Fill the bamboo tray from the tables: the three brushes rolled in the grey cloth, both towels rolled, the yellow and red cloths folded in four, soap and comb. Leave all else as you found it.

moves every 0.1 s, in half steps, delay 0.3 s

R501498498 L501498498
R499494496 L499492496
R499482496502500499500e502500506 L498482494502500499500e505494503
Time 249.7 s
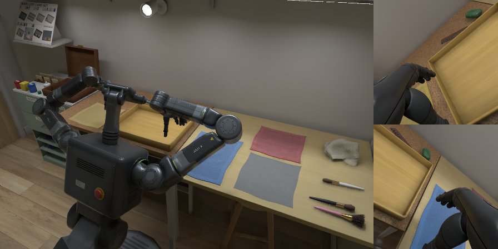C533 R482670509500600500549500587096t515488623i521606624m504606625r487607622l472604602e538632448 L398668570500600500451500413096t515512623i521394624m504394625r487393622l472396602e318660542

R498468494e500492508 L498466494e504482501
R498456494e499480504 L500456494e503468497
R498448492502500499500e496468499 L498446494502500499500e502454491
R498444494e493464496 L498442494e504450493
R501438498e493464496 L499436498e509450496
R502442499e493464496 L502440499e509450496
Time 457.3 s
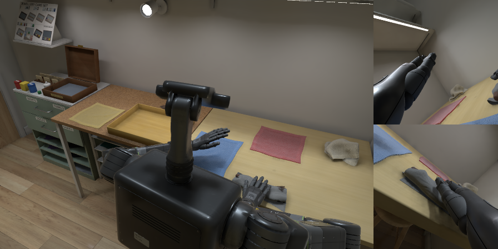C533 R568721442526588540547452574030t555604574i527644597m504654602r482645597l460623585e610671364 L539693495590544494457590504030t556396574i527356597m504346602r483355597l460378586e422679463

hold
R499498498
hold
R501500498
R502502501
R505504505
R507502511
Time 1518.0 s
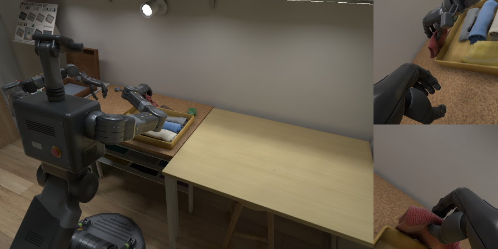C533 R433685626518585550534447577008t515535624i521559626m504558625r487552622l473553609e462663517 L367678610510599499410509458030t515475625i521431626m504431626r488430622l473428610e277643557

R494510483
R494508485
R496508486
R496506486
R496506486
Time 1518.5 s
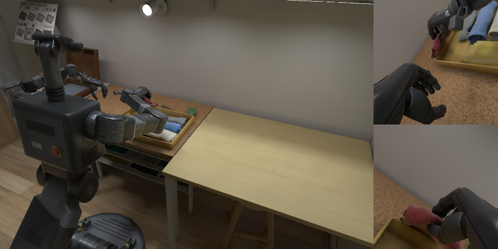C533 R431688622518585550534447577008t515535624i521559626m504558625r487552622l473553609e463665515 L367678610510599499410509458030t515475625i521431626m504431626r488430622l473428610e277643557

R496506486
R495508487
R495508487
R494506485
R496506485
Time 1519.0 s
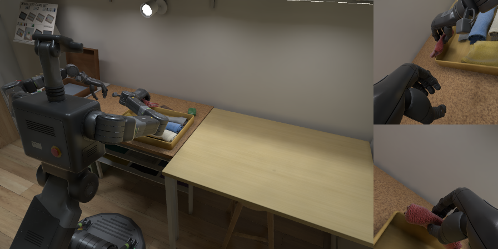C533 R430690619518585550534447577008t515535624i521558626m504557625r487552622l473553609e463667513 L367678610510599499410509458030t515475625i521431626m504431626r488430622l473428610e277643557

R496506485
R496508486
R496506486
R495506487
R495506487
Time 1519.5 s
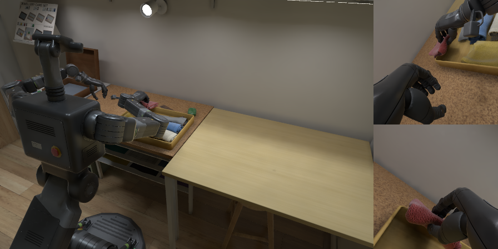C533 R429692616518585550534447577008t515535624i521558626m504557625r487552622l473553609e464669512 L367678610510599499410509458030t515475625i521431626m504431626r488430622l473428610e277643557

R496506486
R496506486
R497504490e501498502
hold
hold
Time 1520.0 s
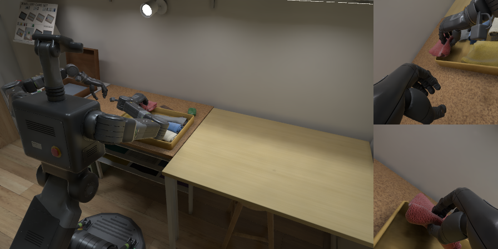C533 R427694614518585550534447577008t515535624i521558626m504557625r487552622l473553609e464671511 L367678610510599499410509458030t515475625i521431626m504431626r488430622l473428610e277643557

hold
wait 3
R500500494
R497502490498500501500
R497506488
R497506488
